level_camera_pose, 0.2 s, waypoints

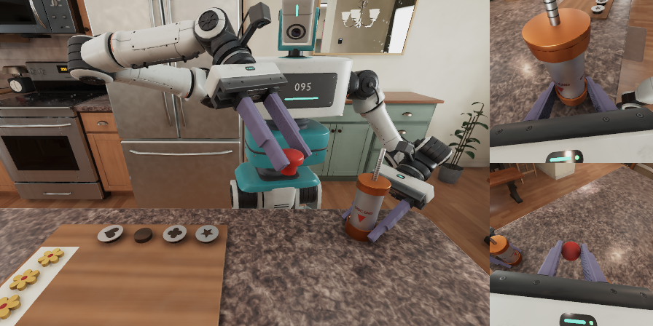R 70 148 316, 47 65 -60, -78 -1 -62, 40. L 280 390 434, -71 61 -36, -44 0 90, 65. Base. Camera 411, 0 45 89, 100 0 0
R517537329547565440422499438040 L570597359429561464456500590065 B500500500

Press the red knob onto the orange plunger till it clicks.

R532535334556565448431500428030 L570597359429560465456500590055
